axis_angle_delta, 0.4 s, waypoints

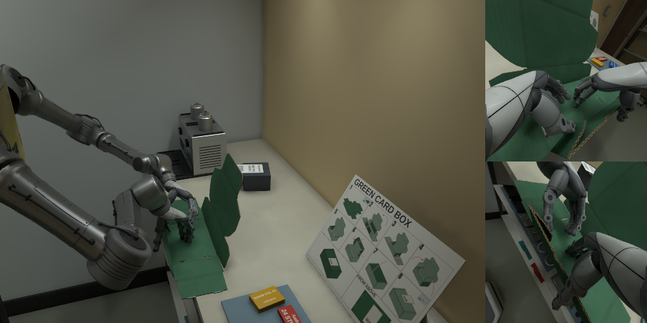R 496 -31 850, -18 -11 -98, 87 45 -21, 101, tips 9 -8 134, 25 110 135, 7 108 135, -11 110 131. L 538 56 867, -35 -68 -64, -92 38 10, 47, tips 13 -19 134, 25 -82 136, 6 -83 135, -11 -83 131. Base. Camera 376 -1119 1651, 29 85 -43, 95 -32 -1

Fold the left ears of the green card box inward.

right position: -0.1 -0.2 -1.1; rotation: -0.33 0.94 0.06 3.0; gripper: 10.4; thumb: 0.0 0.1 0.0; index: 0.0 0.0 0.0; middle: 0.1 2.2 -0.3; ring: 0.0 0.1 0.0
left position: 0.5 0.5 -0.1; rotation: -0.10 -0.07 0.99 1.8; gripper: 5.3; thumb: -0.1 0.4 0.1; index: 0.0 -0.3 0.0; middle: 0.0 -0.2 0.0; ring: 0.0 -0.2 0.0
base: 0.0 0.0 0.0
